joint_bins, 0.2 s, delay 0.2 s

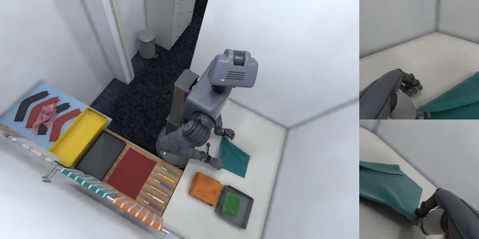R joints -26 13 -20 98 -33 -13 40, 365 -131 817, 36 9 -93, 90 22 37, 0, tips 15 42 124, 22 51 126, 6 50 125, -12 47 122, -27 49 109. L joints -10 11 -49 93 -48 -82 143, 361 108 827, 51 -15 -85, -28 -96 0, 44, tips 15 -17 124, 21 -76 125, 4 -76 125, -12 -77 122, -28 -78 109. Torso joints 889. Base. Camera 48 -497 2085, -10 38 -92, 85 51 12

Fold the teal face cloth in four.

128 128 128 128 128 128 128 0 128 128 128 128 128 128 128 128 128 128 128 128 128 128 128 127 133 128 139 134 127 115 115 128 128 128 128 128 128 128 128 128 128 128 128 128 128 128 128 128 128 128
